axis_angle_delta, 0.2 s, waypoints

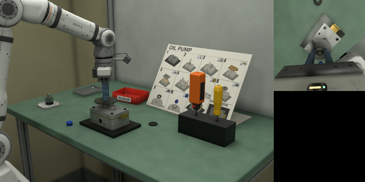R 509 12 117, 0 1 -100, -65 -76 0, 29. Camera -182 -963 491, 63 72 -29, 75 -66 -2

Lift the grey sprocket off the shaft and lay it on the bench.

position: 0.0 -0.1 1.3; rotation: -0.32 -0.27 0.91 0.8; gripper: 0.0
